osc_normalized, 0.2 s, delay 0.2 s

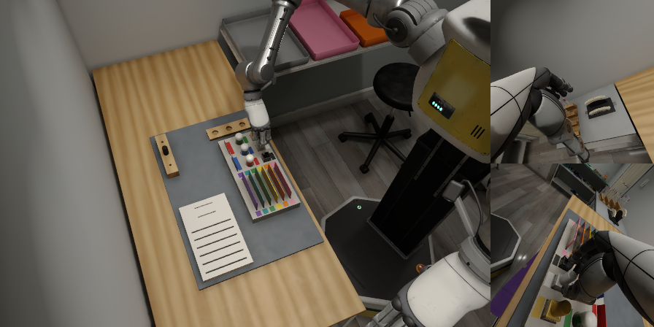R 374 -448 95, 2 2 -100, 35 94 3, 27, tips 15 29 134, 26 73 136, 7 72 135, -10 43 71. L 646 222 558, 0 0 -100, -100 0 0, 104, tips 9 10 133, 25 -112 135, 7 -113 135, -11 -113 131. Base. Camera 920 199 1156, -34 -46 -82, -81 59 0

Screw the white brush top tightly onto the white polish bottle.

[0.009, 0.000, -0.001, -0.002, 0.001, 0.649, 0.48, 0.000, 0.000, 0.000, 0.000, 0.000, 0.000, 0.000, 0.000, 0.000, 0.000, 0.000, 0.000, 0.004, 0.000, -0.002, 0.000, 0.000, 0.000, -1.00, 0.000, 0.000, 0.000, 0.000, 0.000, 0.000, 0.000, 0.000, 0.000, 0.000, 0.000, 0.000, 0.000, 0.000, 0.000]
